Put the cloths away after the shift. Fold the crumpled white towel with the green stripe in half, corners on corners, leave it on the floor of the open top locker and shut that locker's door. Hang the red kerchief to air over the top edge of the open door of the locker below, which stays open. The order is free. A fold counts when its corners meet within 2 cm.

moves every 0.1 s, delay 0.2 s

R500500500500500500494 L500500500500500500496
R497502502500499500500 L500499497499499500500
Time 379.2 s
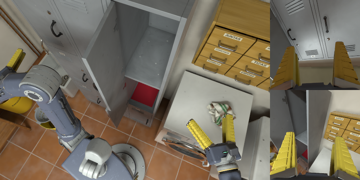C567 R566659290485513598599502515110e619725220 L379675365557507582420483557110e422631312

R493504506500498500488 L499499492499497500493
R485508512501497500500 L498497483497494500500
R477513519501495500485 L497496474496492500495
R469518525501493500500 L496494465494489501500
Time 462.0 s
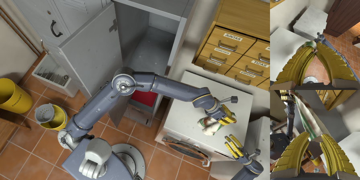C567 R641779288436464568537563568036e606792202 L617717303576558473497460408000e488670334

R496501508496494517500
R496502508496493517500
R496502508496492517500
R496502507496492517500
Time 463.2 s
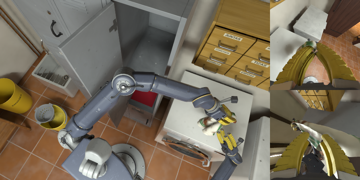C567 R636781298456432559463574556036e598805207 L617717303576558473497460408000e488670334

R499501503499498507500
R499501502499499505500
hold
R500500500
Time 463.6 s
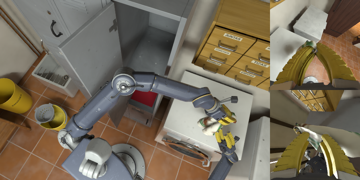C567 R635781299461429559453570553036e597807206 L617717303576558473497460408000e488670334

hold
hold
R500500500491484512500
R500500500482469525500
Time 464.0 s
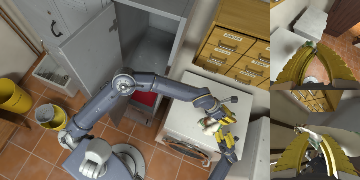C567 R635781299461429559452570553036e597807206 L617717303576558473497460408000e488670334

R500499500479462531500
R500500500479462531500
R500500500478462531500
R500500500478462531500
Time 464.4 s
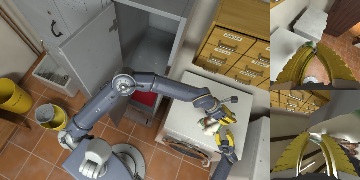C567 R635781299460429558413549501036e601801204 L617717303576558473497460408000e488670334

R500500500478462532500
R500500500478462531500
R500500500479462531500
R500500500479462531500
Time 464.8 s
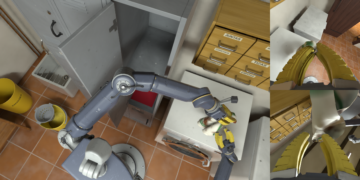C567 R635781299461429559414505449036e603796203 L617717303576558473497460408000e488670334

R500500500478462531500
R500499500478462531500
R500499500479462531500
R500500501479462531500
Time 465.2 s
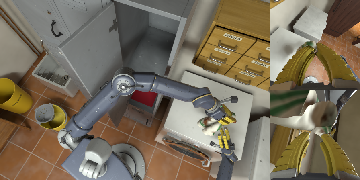C567 R635781299461429559470449419036e608789203 L617717303576558473497460408000e488670334

R500500500479462531500
R500500500480464529500
R500500500487477519500
hold
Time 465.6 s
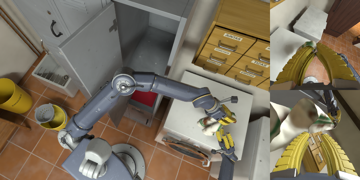C567 R635781299461429559539430441036e610784204 L617717303576558473497460408000e488670334

hold
hold
hold
hold
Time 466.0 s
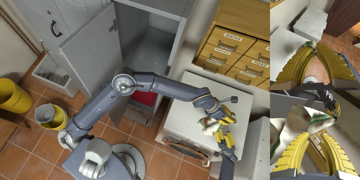C567 R635781299461429559548430447036e611783204 L617717303576558473497460408000e488670334

hold
hold
hold
R496500501500499500497
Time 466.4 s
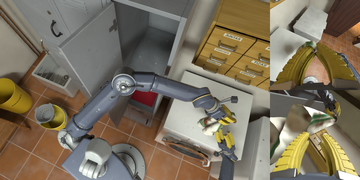C567 R635781299461429559548430447036e611783204 L617717303576558473497460408000e488670334

R493500501
R488500502500498500500
R486500502501498501496
R486498503501498501500
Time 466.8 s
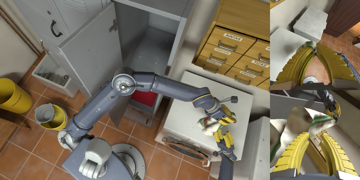C567 R632781299460429558548430448036e610783204 L617717303576558473497460408000e488670334

R488497502
R491494501500499500500
R495492501
R498490501
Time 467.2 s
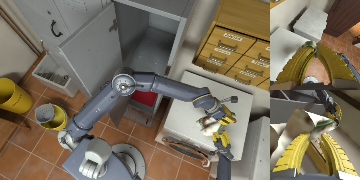C567 R627780300460428557550431448034e610783202 L617717303576558472497460408000e488670334

R498490500
R498492500
R498495500
R500497500
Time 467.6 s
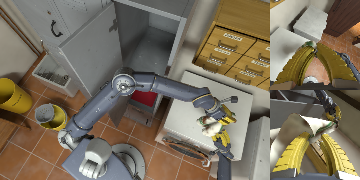C567 R626776301460428556551431448034e611781201 L617717303576558472497460408000e488670334

hold
R500500500
hold
hold
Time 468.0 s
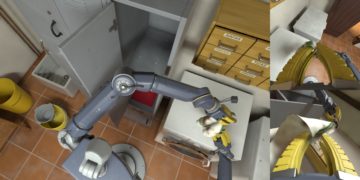C567 R626775301460428557550431448034e611780200 L617717303576558473497460408000e488670334

hold
hold
hold
hold
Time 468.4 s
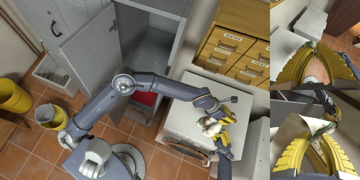C567 R626775301460428556551431448034e611780200 L617717303576558473497460408000e488670334

hold
hold
hold
hold
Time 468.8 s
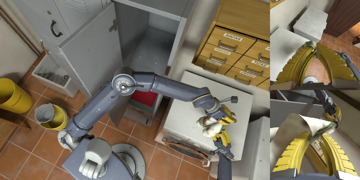C567 R626775301460428556551431448034e611780200 L617717303576558473497460408000e488670334

hold
hold
hold
R501504499
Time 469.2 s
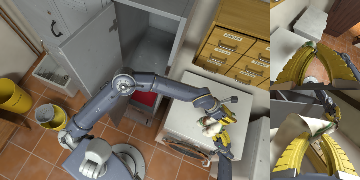C567 R626775301460428556551431448034e611780200 L617717303576558473497460408000e488670334

R501508498
R501513497
R500515496
R497512494
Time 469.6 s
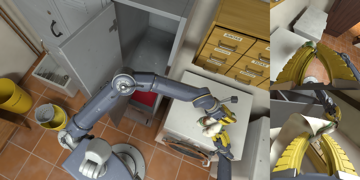C567 R626778300460428557550431448034e611782200 L617717303576558473497460408000e488670334

R494507492
R493504492
R494502495
R497500498
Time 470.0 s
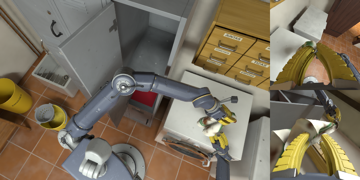C567 R624782297460428557551431448034e610783198 L617717303576558472497460408000e488670334

R499500499
hold
hold
hold
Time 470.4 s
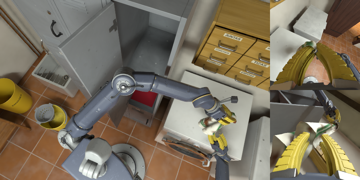C567 R624782296460428556551431448034e610783198 L617717303576558473497460408000e488670334

hold
hold
hold
hold
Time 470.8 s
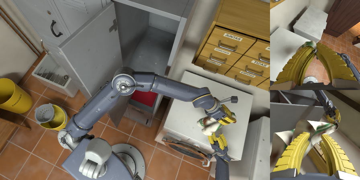C567 R624782296460428556551431448034e610783198 L617717303576558473497460408000e488670334

hold
hold
hold
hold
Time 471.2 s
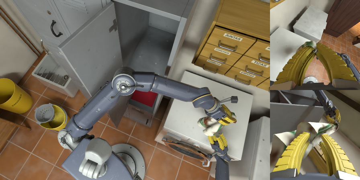C567 R624782296460428556551431448034e610783198 L617717303576558473497460408000e488670334

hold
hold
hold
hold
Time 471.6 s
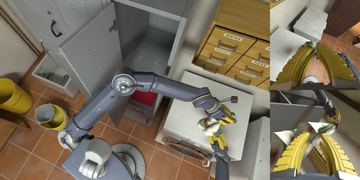C567 R624782296460428556551431448034e610783198 L617717303576558473497460408000e488670334

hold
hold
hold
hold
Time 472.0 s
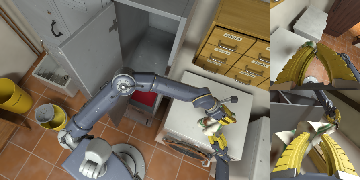C567 R624782296460428556551431448034e610783198 L617717303576558473497460408000e488670334

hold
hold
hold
R498499500
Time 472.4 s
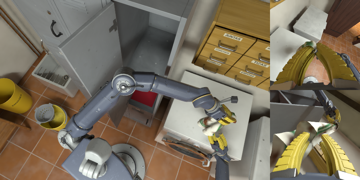C567 R624782296460428556551431448034e610783198 L617717303576558473497460408000e488670334

R495499501
R493499502
R493499502e502496500
hold
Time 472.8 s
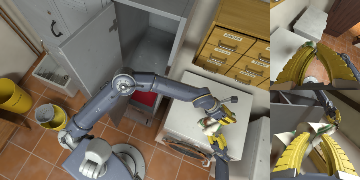C567 R622782297460428556551431448034e610783197 L617717303576558473497460408000e488670334

hold
hold
R500498500500498500500
R500496500501497499500
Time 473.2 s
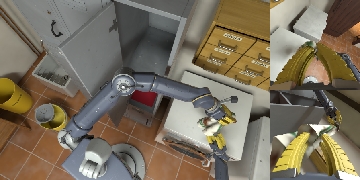C567 R621782297460428556551431448034e610782197 L617717303576558473497460408000e488670334

R501494500501495499500
R501492500501494500500
R502491501501494500500
R502491501501495500500
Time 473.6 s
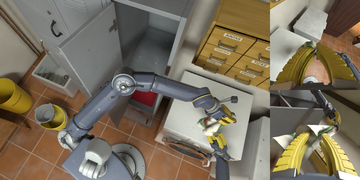C567 R621779297456428553553431451034e611782199 L617717303576558473497460408000e488670334

R503491502501496500500
R503492501501497500500
R502493502501497500500
R501495501
